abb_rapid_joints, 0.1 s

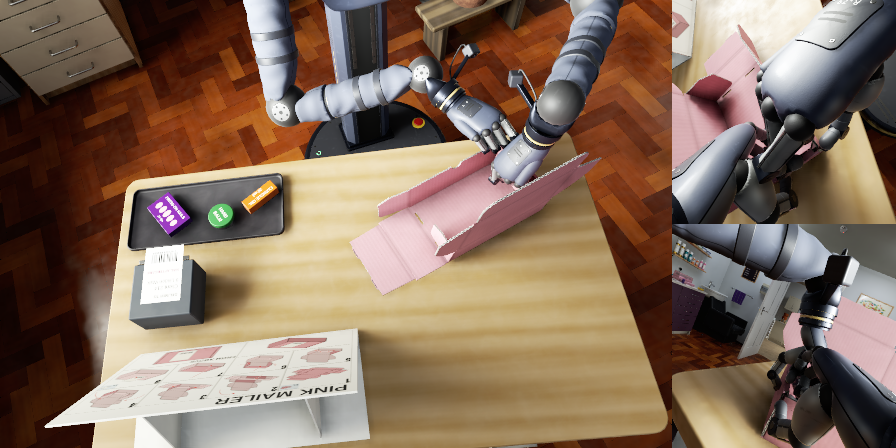R joints 29 10 -66 107 -23 -56 67, 502 135 60, 48 41 -78, 78 21 59, 13, tips 18 28 106, 17 69 106, 6 43 74, -10 40 66, -22 39 60. L joints 61 29 -62 83 71 -88 -33, 549 143 31, -8 39 -92, -18 90 40, 7, tips 18 -32 106, 18 -62 105, 6 -46 63, -10 -43 56, -22 -42 51. Torso joints 706. Camera 1003 -280 943, -45 4 -89, 28 95 -10
T_ROB_R: MoveAbsJ [29.5,9.9,-65.6,106.9,-23.0,-55.6,67.4], vmax, fine, tool0;
T_ROB_R: g_MoveTo 12.6;
T_ROB_R: Set_thumb [18.3,28.4,106.2];
T_ROB_R: Set_index [17.3,68.7,105.6];
T_ROB_R: Set_middle [6.2,43.3,74.1];
T_ROB_R: Set_ring [-9.7,39.9,66.2];
T_ROB_R: Set_little [-21.6,39.4,59.8];
T_ROB_L: MoveAbsJ [61.0,29.1,-61.5,82.8,70.7,-87.9,-32.9], vmax, fine, tool0;
T_ROB_L: g_MoveTo 7.2;
T_ROB_L: Set_thumb [17.7,-31.8,106.0];
T_ROB_L: Set_index [18.5,-62.1,104.9];
T_ROB_L: Set_middle [6.4,-45.8,62.8];
T_ROB_L: Set_ring [-10.2,-43.2,55.8];
T_ROB_L: Set_little [-22.1,-41.5,51.0];
Set_torso [706.1];

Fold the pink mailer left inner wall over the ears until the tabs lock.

T_ROB_R: MoveAbsJ [29.2,9.9,-65.6,104.5,-22.7,-54.6,67.8], vmax, fine, tool0;
T_ROB_R: g_MoveTo 8.0;
T_ROB_R: Set_thumb [17.4,30.7,105.6];
T_ROB_R: Set_index [17.3,65.0,107.0];
T_ROB_R: Set_middle [6.2,43.3,71.6];
T_ROB_R: Set_ring [-9.7,40.4,63.7];
T_ROB_R: Set_little [-20.6,39.4,58.4];
T_ROB_L: MoveAbsJ [61.0,29.0,-61.7,82.6,70.6,-87.9,-33.1], vmax, fine, tool0;
T_ROB_L: g_MoveTo 0.5;
T_ROB_L: Set_thumb [19.4,-48.1,96.9];
T_ROB_L: Set_index [20.4,-50.9,100.5];
T_ROB_L: Set_middle [6.4,-45.4,62.4];
T_ROB_L: Set_ring [-10.5,-42.7,56.2];
T_ROB_L: Set_little [-21.8,-41.5,50.9];
Set_torso [705.1];
